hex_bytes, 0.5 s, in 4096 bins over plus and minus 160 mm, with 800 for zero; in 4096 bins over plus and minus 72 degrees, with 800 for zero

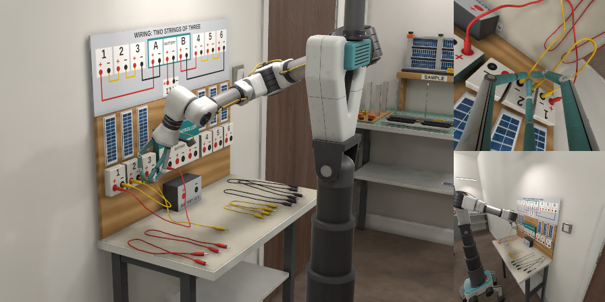R -249 658 1998, -39 90 19, -41 1 -91, 8, tips 0 -11 199, 9 5 199, -9 5 200. Base. Camera 1631, 0 27 96, 100 0 0

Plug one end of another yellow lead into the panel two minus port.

8197DE82285444884BEEF80080D800800800800800800800800800800
